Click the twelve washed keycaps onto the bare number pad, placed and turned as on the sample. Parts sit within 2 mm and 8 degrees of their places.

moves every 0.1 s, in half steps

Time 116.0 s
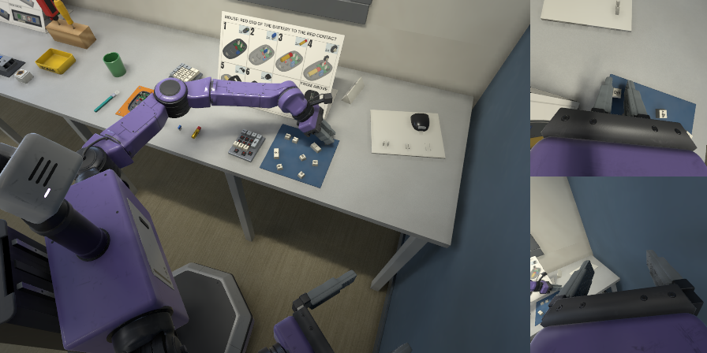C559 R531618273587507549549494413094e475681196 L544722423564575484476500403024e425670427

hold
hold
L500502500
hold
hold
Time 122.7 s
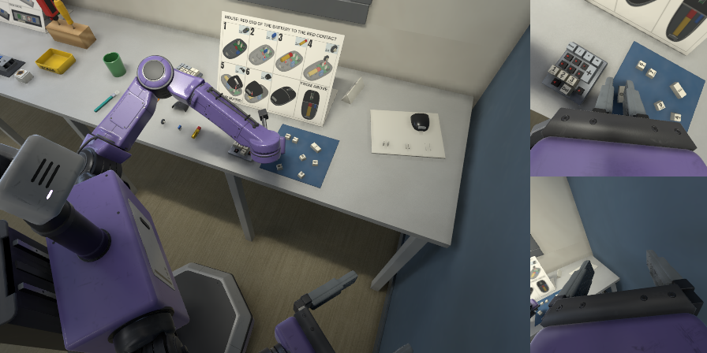C559 R531618272587507548549495413094e475681196 L496717417503578562600501494021e422648424

L528554498
L507534501
hold
hold
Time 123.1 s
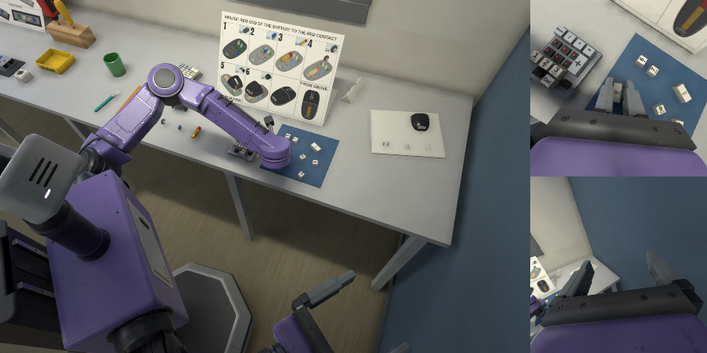C559 R531618273587507549549494413094e475681196 L498723416501578562600500498021e428652421

L500502500
hold
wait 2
L500500500500500500489
hold
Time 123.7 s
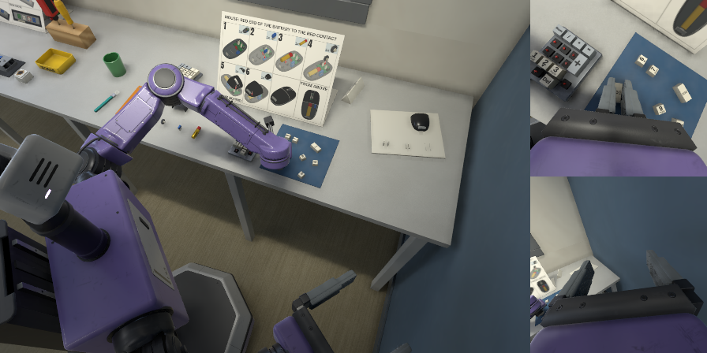C559 R531618273587507549549494413094e475681196 L498723416501578562600500498015e428653422

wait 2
L500494500500500500494
L500486500500500500504
L496468502500506500500
L490448502500518500500
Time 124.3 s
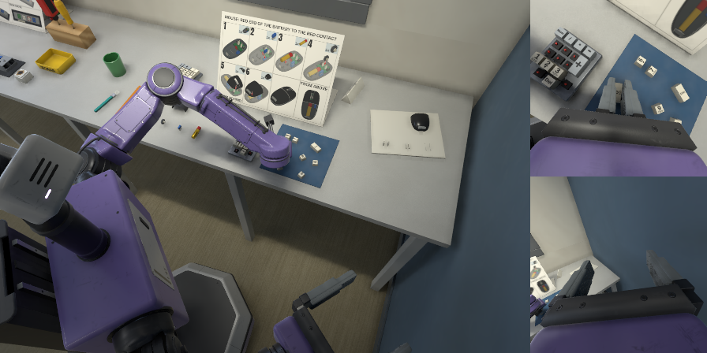C559 R531618273587507549549495413094e475681196 L498721416502578562600500497015e427651422

L479440503500542500500
L465444503500572500500
L451458504500596500500
L444472503500610500500
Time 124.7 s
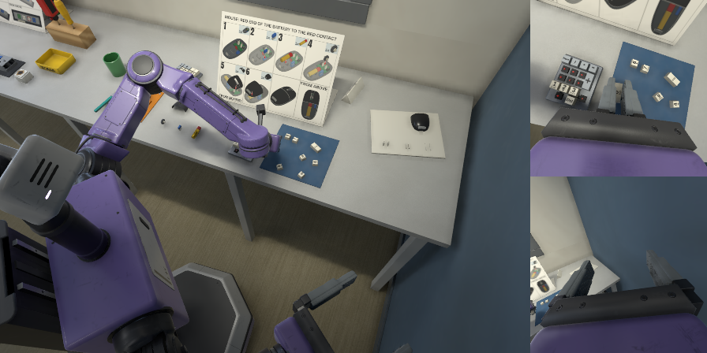C559 R531618272587507549549495413094e475681196 L493712417523578558593500463015e412647430

L441484500500616500500
L440490498500616500500
L442494496500610500500
L445498496499602499500
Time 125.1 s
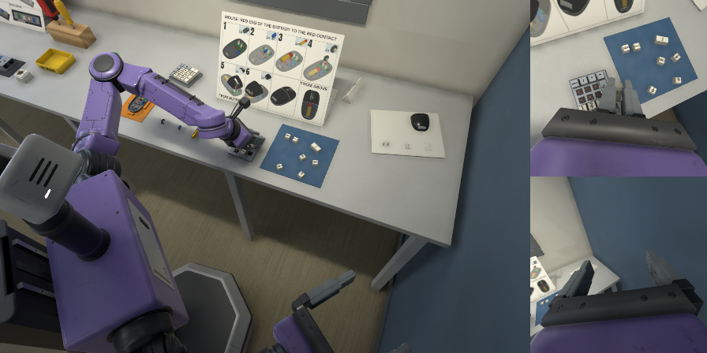C559 R531618273587507549549494413094e475681196 L483710417553579531550501413015e380656439

L452500497499592499500
L456502498499582499500
L460504499499576499500
L462506501499570499500
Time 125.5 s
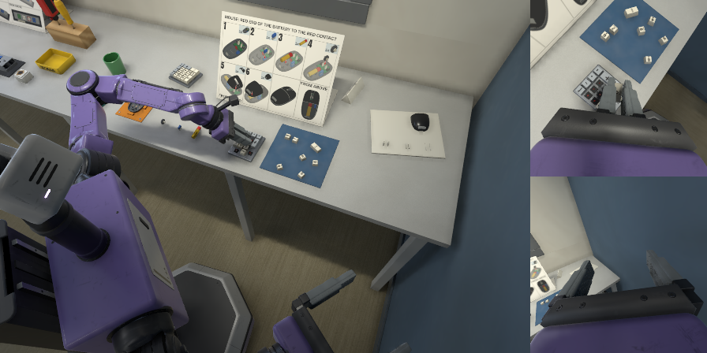C559 R531618273587507549549494413094e475681196 L475710417562578501502500400015e360668437

L462508501500564500500
L465510501500558500500
L469514499500550500500
L476520500500542500500
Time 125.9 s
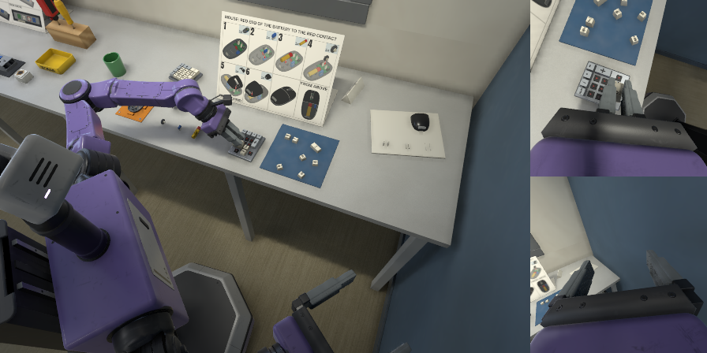C559 R531618273587507549549494413094e475681196 L469711417559578480468500405015e353673435

L482524500500532500500
L490524499
L496518499
hold
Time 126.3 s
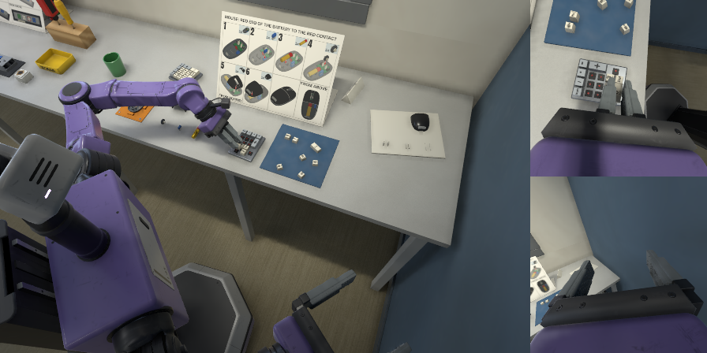C559 R531618273587507549549494413094e475681196 L467715417556578472455500411015e352674434

L500504500
hold
hold
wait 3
L499506499500502500500
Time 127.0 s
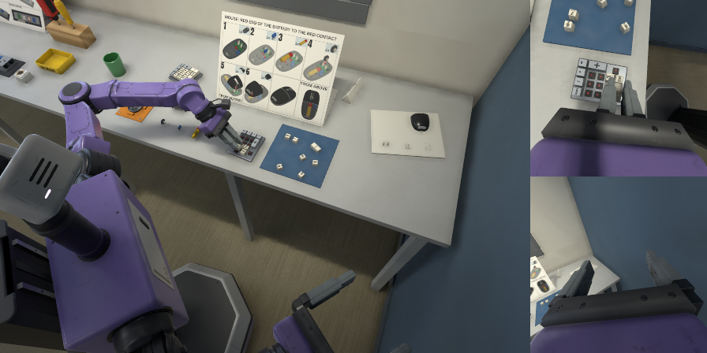C559 R531618273587507549549494413094e475681196 L467716417556578472455500411015e352674434

L499514499
L499518499
L499516499
L500512500
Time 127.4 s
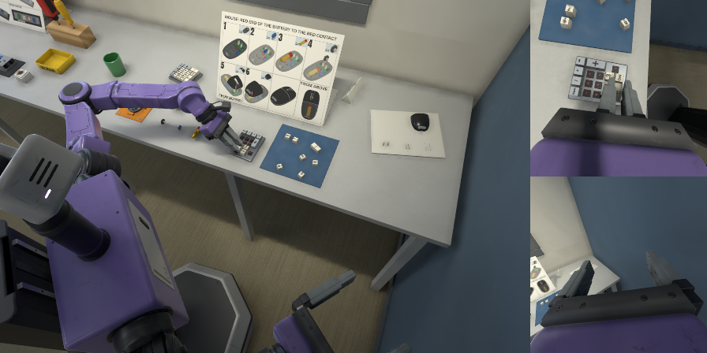C559 R531618273587507549549494413094e475681196 L466718416556578471454500411015e352674434

L500508500
hold
hold
hold
L500500500500500500510
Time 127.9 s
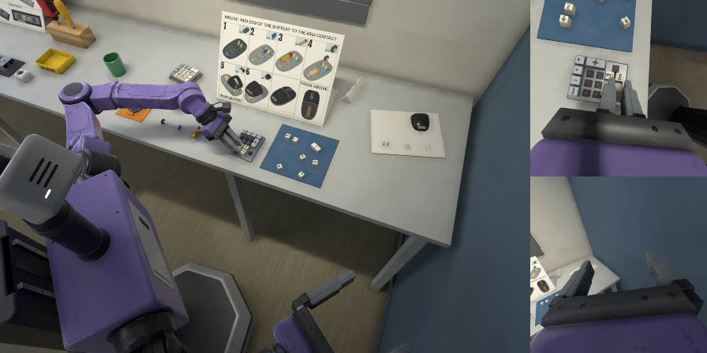C559 R531618273587507549549494413094e475681196 L466719416556578471454500411015e352674434

L500500500500500500503
hold
L500494500
L500488500
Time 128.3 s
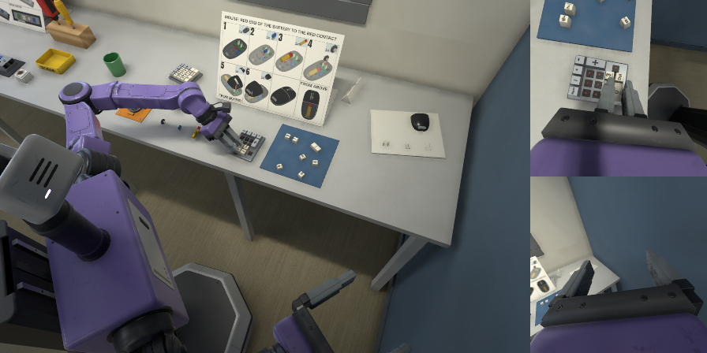C559 R531618273587507549549494413094e475681196 L466719416555578471454500411018e352674434

L501486499
hold
hold
hold
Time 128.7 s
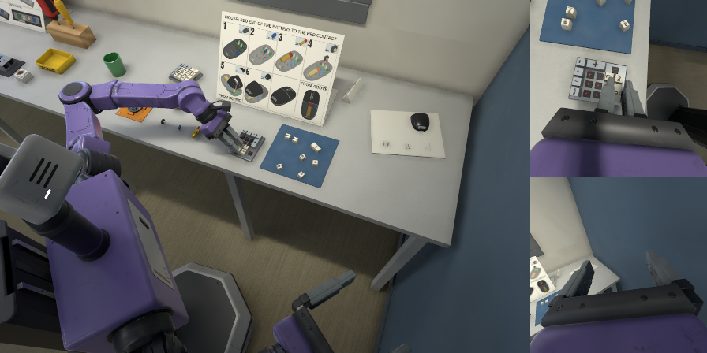C559 R531618273587507549549494413094e475681196 L467717416555578471454500411018e352674434

L500500500500500500482
hold
hold
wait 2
L500508500
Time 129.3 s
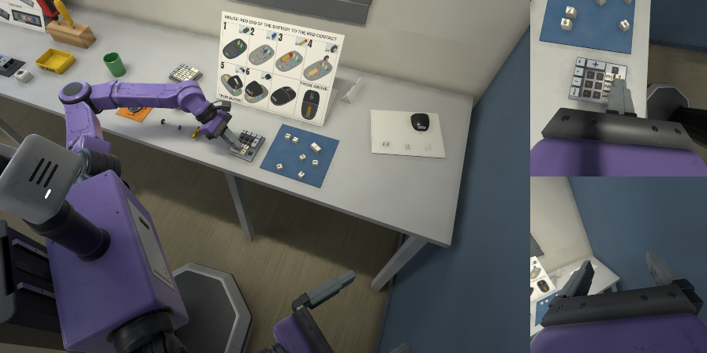C559 R531618273587507549549494413094e475681196 L467717416555578471454500411000e352674434

L500516500
L500522500
L499522499
hold
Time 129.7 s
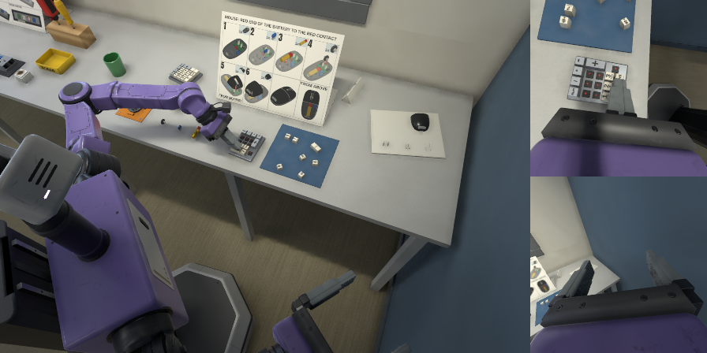C559 R531618272587507549549495413094e475681196 L467719416556578472454501411000e352674434

hold
hold
L501504499
L505490497497498503500
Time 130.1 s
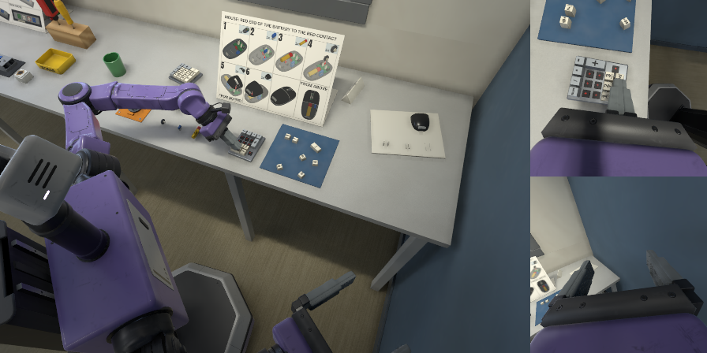C559 R531618272587507549549495413094e475681196 L467719416556578472454501411000e352674434

L522474490497486503500
L542460484500474500523
L560460475500460500500
L573470469500452500500
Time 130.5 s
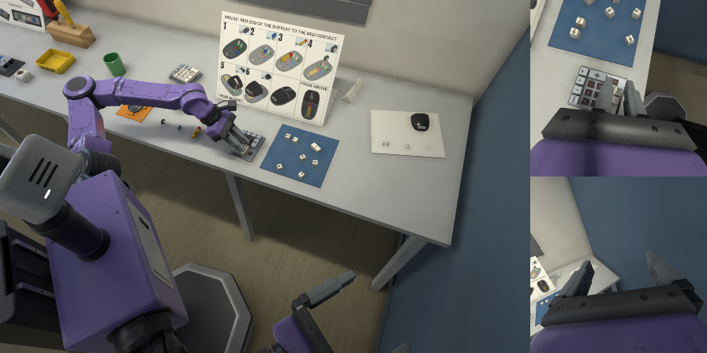C559 R531618273587507549549494413094e475681196 L474714413559578480469500405023e357671436

L580482467500448500500
L584488466500444497500e603440520
L588492461500440497500e627438511
L597494458500436497500
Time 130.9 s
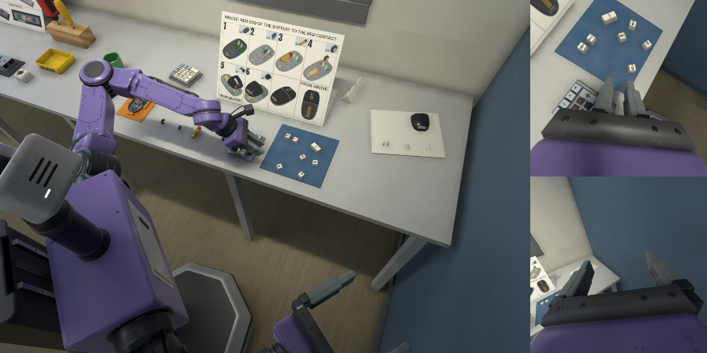C559 R531618273587507549549494413094e475681196 L488712408562578500501500400023e374660440

L611500454500426497500
L625506448501416496500
L629514443501412496500
L621524442503416494500
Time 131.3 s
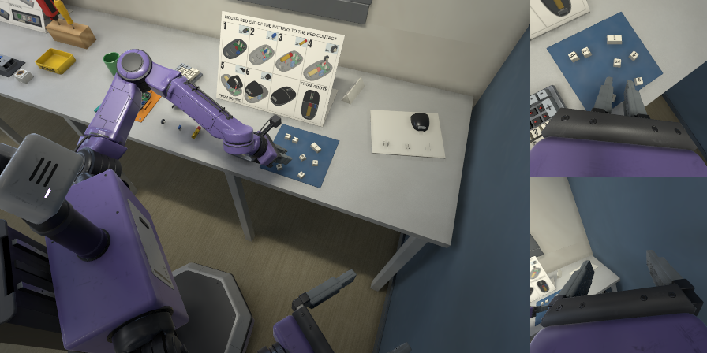C559 R531618273587507548549494413094e475681196 L508713399556578529546500411023e407649433

L594540452501434496500
L563552465503454497500
L534550483501474499500
L514540494
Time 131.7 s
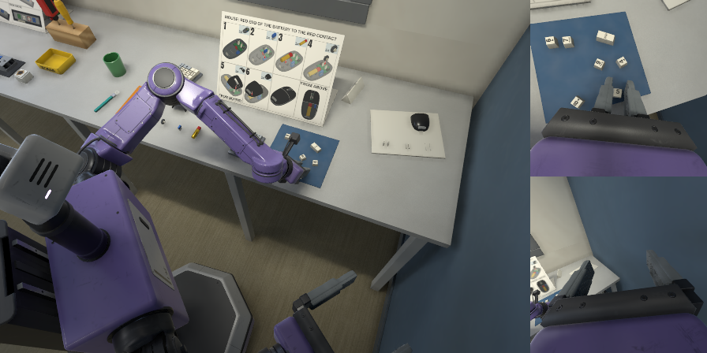C559 R531618273587507548549495413094e475681196 L519721394547577543567500426023e430650419

L503524500
L500512500
hold
L500502500
hold
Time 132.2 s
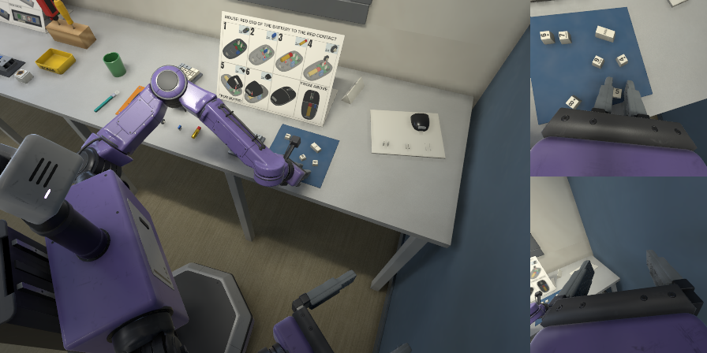C559 R531618273587507549549494413094e475681196 L519723394547577543568500427023e431651418

hold
hold
L500500500500500500487
hold
hold
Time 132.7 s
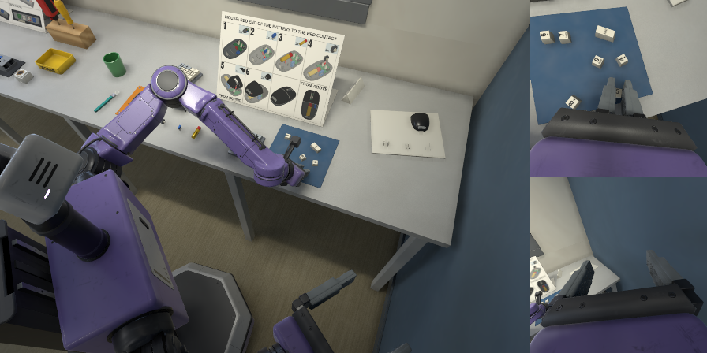C559 R531618273587507549549494413094e475681196 L519723394547577543568500427016e431652418

hold
L499496501
L499484501500500500494
L493466505500498500500
L473444519500494500500
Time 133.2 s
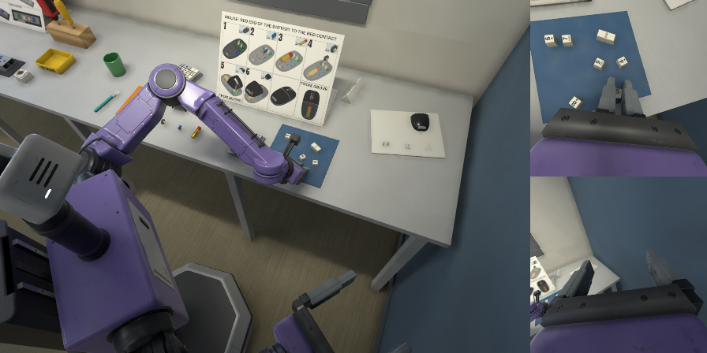C559 R531618273587507549549495413094e475681196 L518720394547577544568500427016e430650419

L448430537500488500500
L416436561500482500500
L390454578500476500500
L375476589500474500500
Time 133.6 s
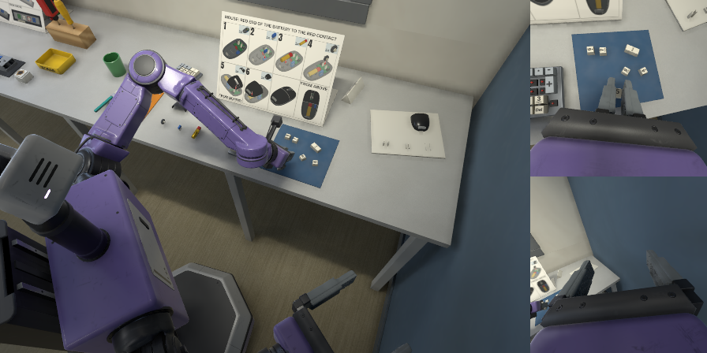C559 R531618273587507549549495413094e475681196 L504710404543577548575499434016e419644425

L369488592500472503500
L366500592500472503500
L370506591500472503500
L383518580500474500500
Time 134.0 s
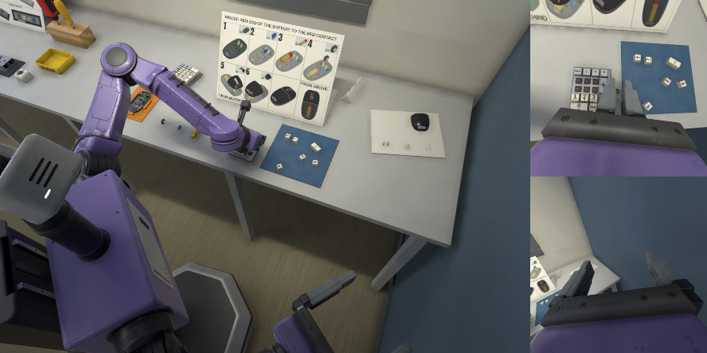C559 R531618273587507549549495413094e475681196 L483710420535577554584499446016e399644434

L402526568500478500500
L433534545501484501500
L463534526
L486524509
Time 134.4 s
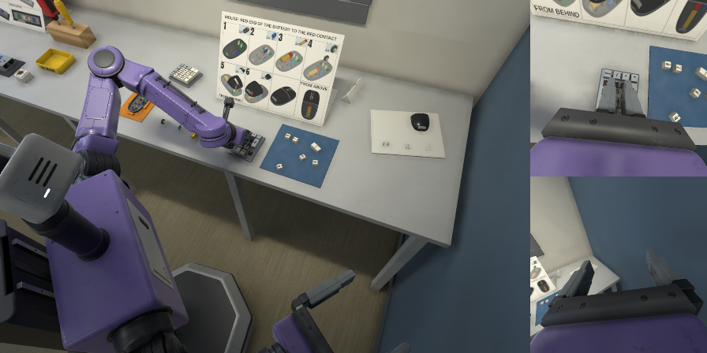C559 R531618273587507549549494413094e475681196 L472715427530577557589500454016e387648437

hold
hold
hold
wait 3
L499508501
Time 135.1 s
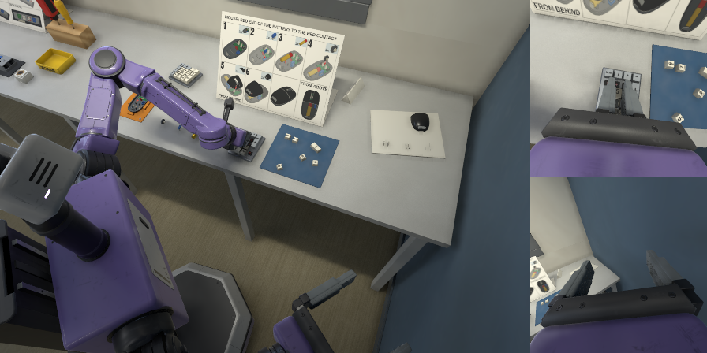C559 R531618273587507549549494413094e475681196 L472716427530577557589500454016e387649437

L496516502
L496520502
L497520500
L500518500
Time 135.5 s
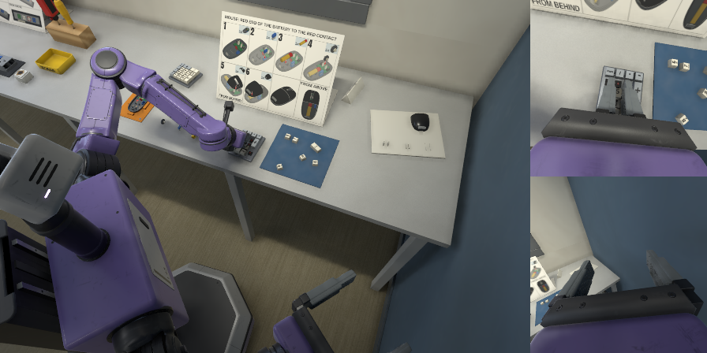C559 R531618273587507549549494413094e475681196 L472719427530577557589500454016e387650438

L500518500
L500516500
L500516500
L499518501
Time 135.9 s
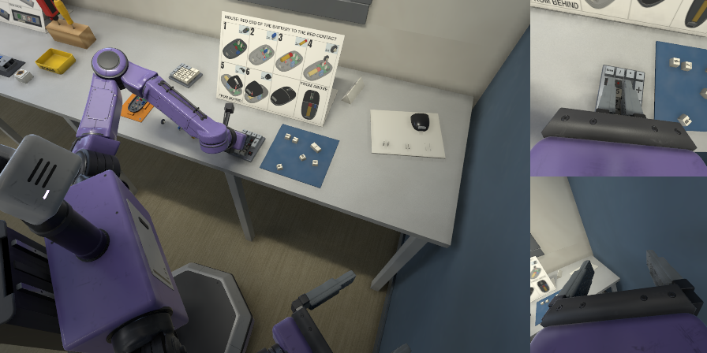C559 R531618272587507549549495413094e475681196 L472720427530576558589500454016e388650438

hold
L499508501
L499502501
L499500501
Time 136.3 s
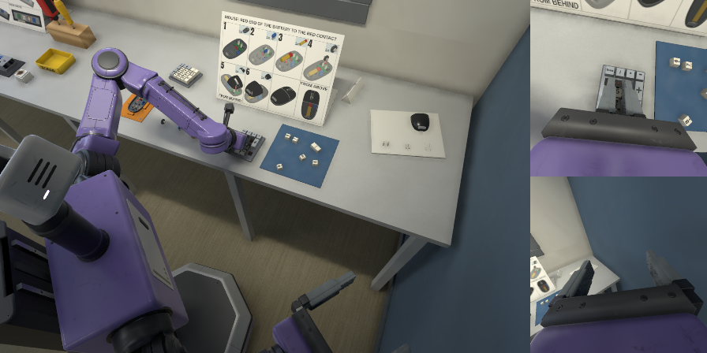C559 R531618272587507549549495413094e475681196 L472720428530576558589500454016e388650438

hold
hold
hold
L499500499500500500510
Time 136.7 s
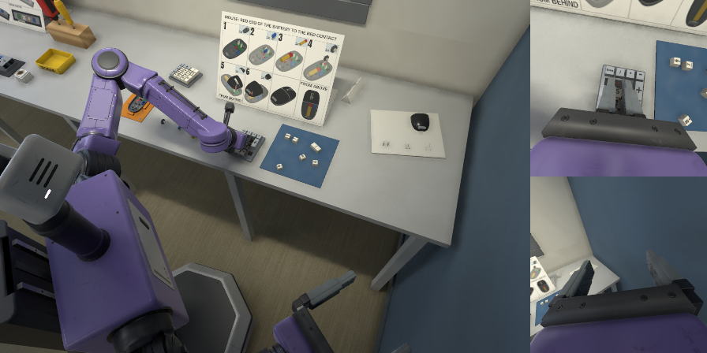C559 R531618273587507549549495413094e475681196 L472720428530577557589500454020e388650438

L499500499500500500506
hold
L500498500
L504488498499498501500
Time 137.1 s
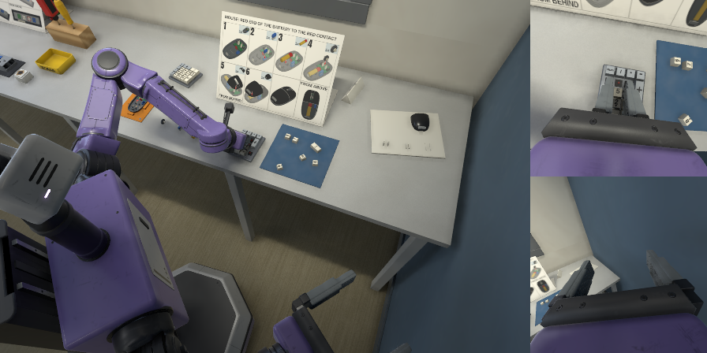C559 R531618273587507549549494413094e475681196 L472720427530577557589500454022e388650438

L507468495499494501500
L529454480496478502500
L561452453490454502500
L593466423483432504500
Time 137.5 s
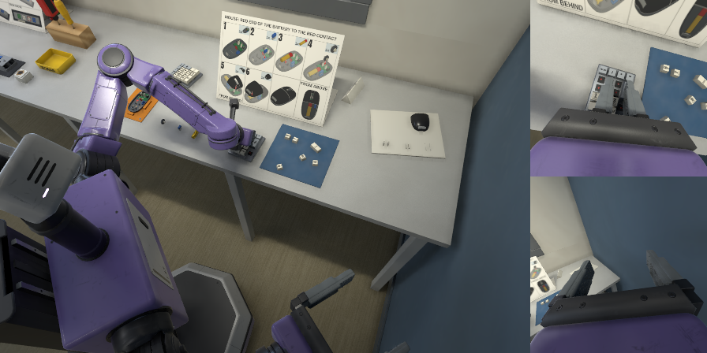C559 R530617273587507549549494413094e475681196 L477713424520579558595499469022e395645435

L612486402480418504500
L610512395479416503500
L598542402482424500500
L574558427486442498500
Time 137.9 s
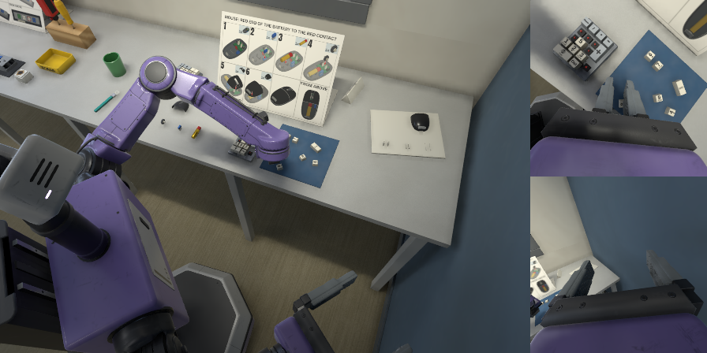C559 R531618272587507548549495413094e475681196 L495716407492585552599500515022e426645420

L543562458491466498500
L519550482
L505530497
hold
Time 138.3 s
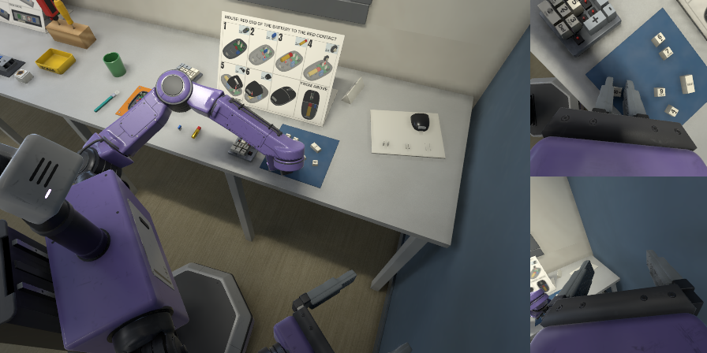C559 R531618273587507549549494413094e475681196 L499723403487586549597500525022e435652414

L499504501499500499500
hold
hold
hold
hold
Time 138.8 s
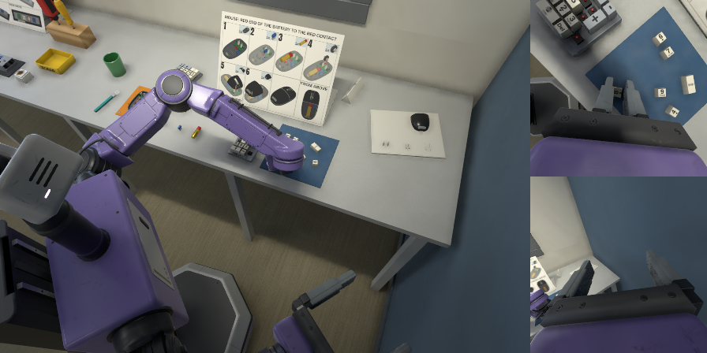C559 R531618273587507549549494413094e475681196 L499724403487587548597500526022e435652415

L500498500500500500489
hold
L501500501
hold
L500494500500500500494
L500484500500500500504
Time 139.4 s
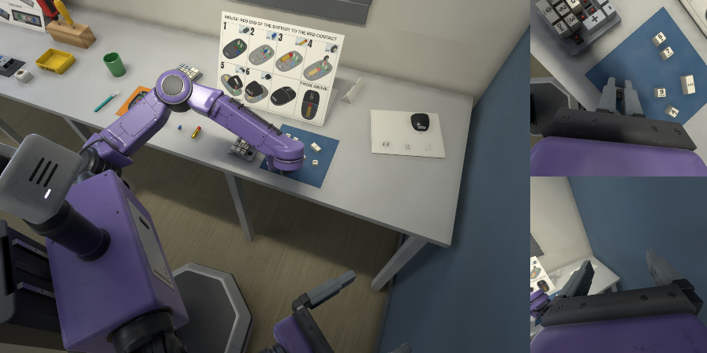C559 R531618273587507549549494413094e475681196 L499723403487587548597500526015e435652415

L496466504500508500500
L492448512500524500500
L484440524501550499500
L475446537500580500500
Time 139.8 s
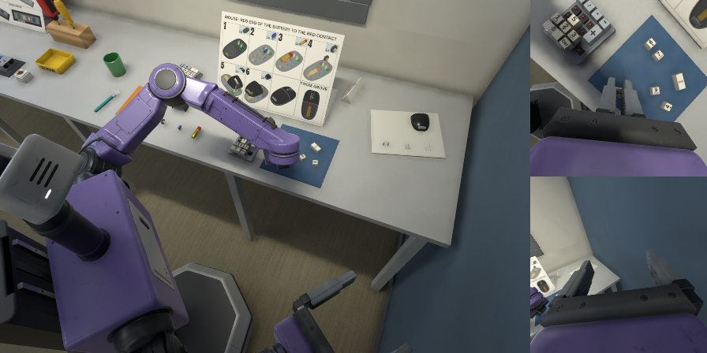C559 R531618273587507549549495413094e475681196 L498716405494587549599500513015e430647417

L467460546500604500500
L460474550500620500500
L459484549500626500500
L456490546500628500500
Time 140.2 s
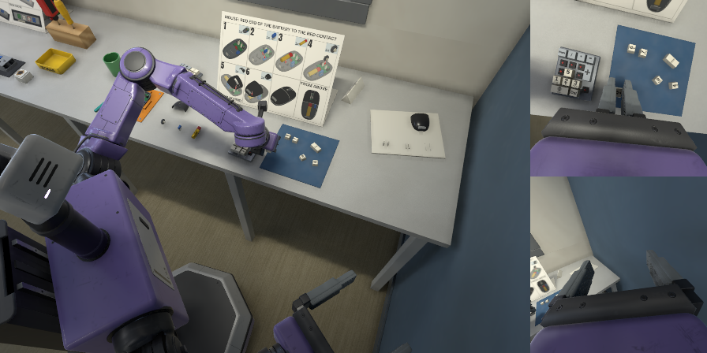C559 R531618273587507549549495413094e475681196 L492711413524587543587500451015e408646431

L457494542501624499500
L458496538501616499500
L461500535501606499500
L464502532501598499500
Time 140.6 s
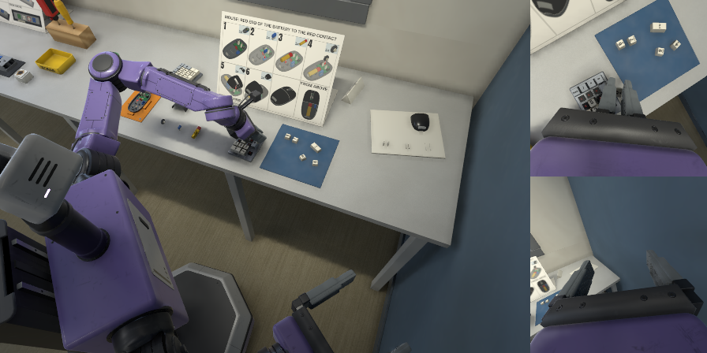C559 R531618273587507549549494413094e475681196 L485710420546587518536500407015e381655439

L466504529500590500500
L468506527500584500500
L469508526499576499500
L472510523499568499500
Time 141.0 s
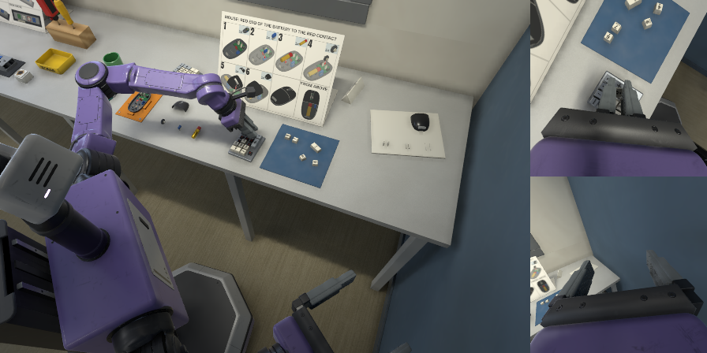C559 R531618273587507549549494413094e475681196 L480711425549587493487500401015e369662439

L474512520500558500500
L480518517500548500500
L485522511500536500500
L492524506500522500500
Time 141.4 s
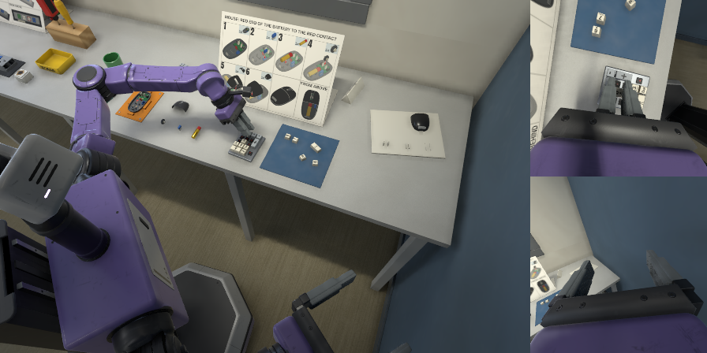C559 R531618273587507549549494413094e475681196 L476714428545587478458499409015e367664439

L495520503
hold
hold
L500500500
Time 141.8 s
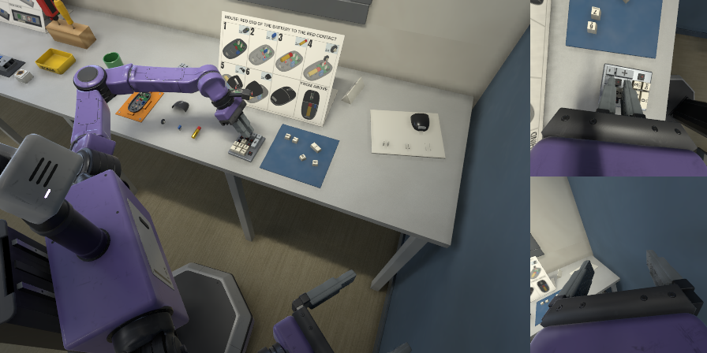C559 R531618273587507549549494413094e475681196 L475716428544587477454500411015e367664439

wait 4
L501506499
L503512497
L501516496
L501514499
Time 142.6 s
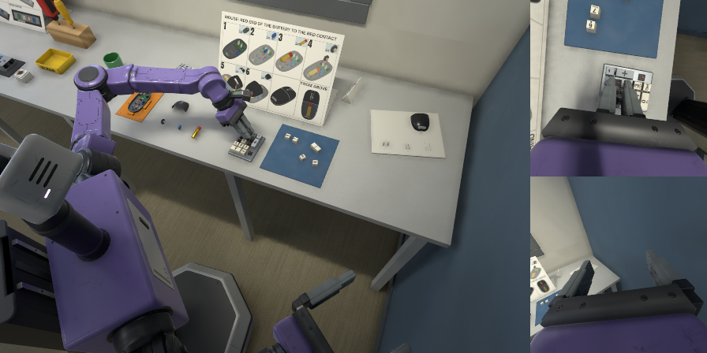C559 R531618273587507549549494413094e475681196 L476718428544587477454499411015e368664439

L500510500
L500508500
hold
hold
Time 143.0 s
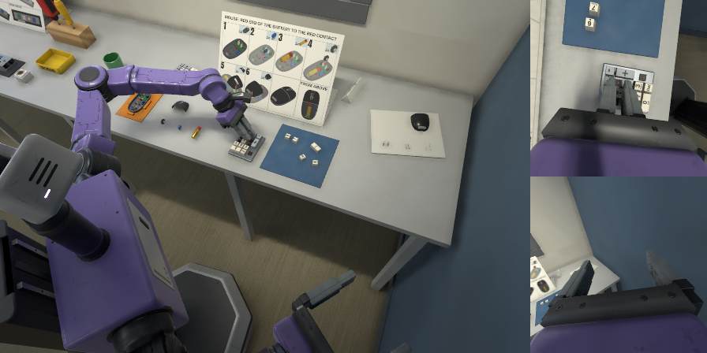C559 R531618273587507549549494413094e475681196 L476719428544587477454500411015e368665439

hold
hold
L500500500500500500510
L500500500500500500503
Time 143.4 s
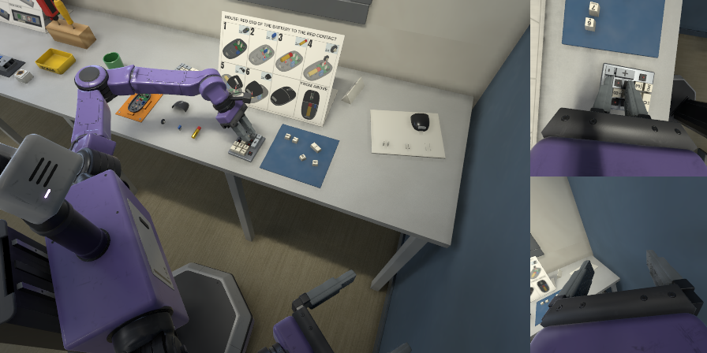C559 R531618273587507549549494413094e475681196 L476719428544587477454500411024e368665439

L500496500
L499490501
L499486501
hold
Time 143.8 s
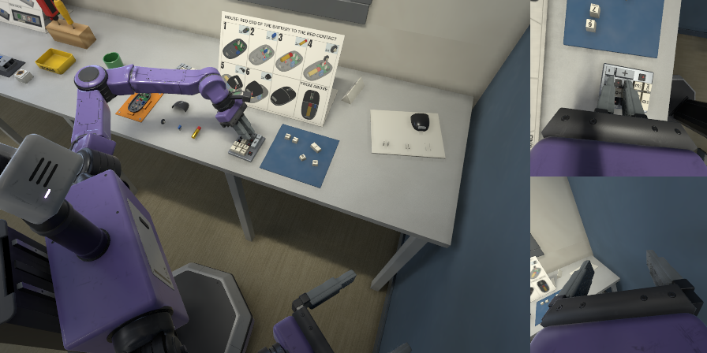C559 R531618273587507549549494413094e475681196 L476718428544587477454500411018e367665439

L499494499
hold
L500498500
hold
L500498500500500500482
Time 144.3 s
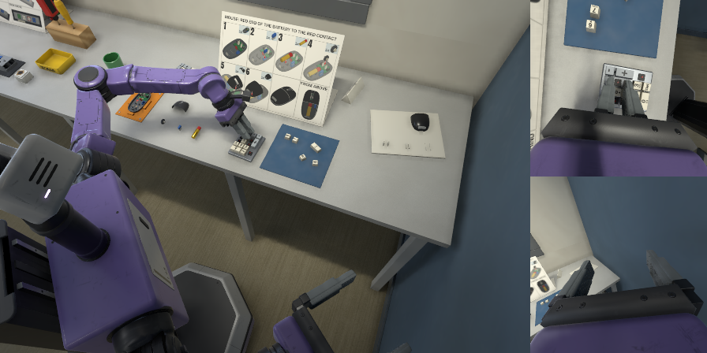C559 R531618273587507549549494413094e475681196 L475717428544587477454500411018e367664439

L500500500
hold
hold
L500504500
L500512500
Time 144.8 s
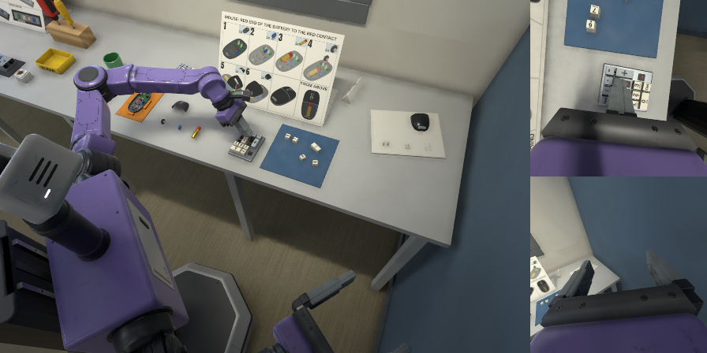C559 R531618273587507549549494413094e475681196 L475717428544587477454500411000e367664439

L500520500
L500522500
L500518500
hold
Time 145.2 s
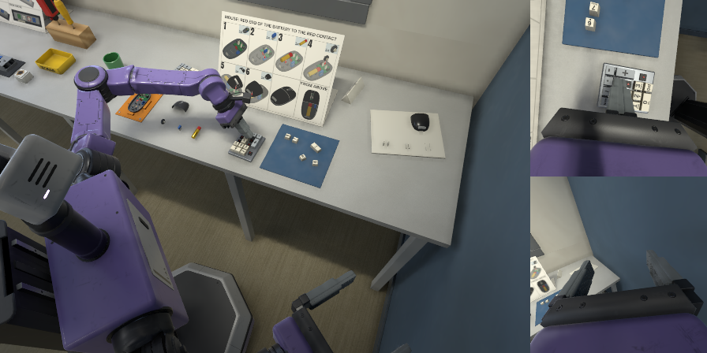C559 R531618272587507549549495413094e475681196 L476719428545586477454500411000e367665439

hold
hold
L500502500
L505488497500498500500
